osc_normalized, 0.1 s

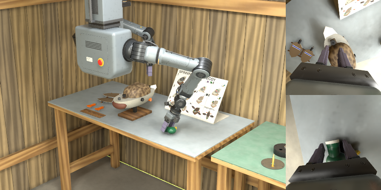R 276 -233 825, -17 36 -92, 98 3 -17, 59. L 515 114 1063, 0 0 -100, -59 -81 0, 31. Base. Camera -1676 -1798 1941, 70 63 -34, 67 -75 -1

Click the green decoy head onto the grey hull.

[0.000, 0.002, -0.006, 0.000, 0.000, 0.000, -0.26, 0.000, 0.000, 0.000, 0.000, 0.000, 0.000, 0.33, 0.000, 0.000, 0.000]
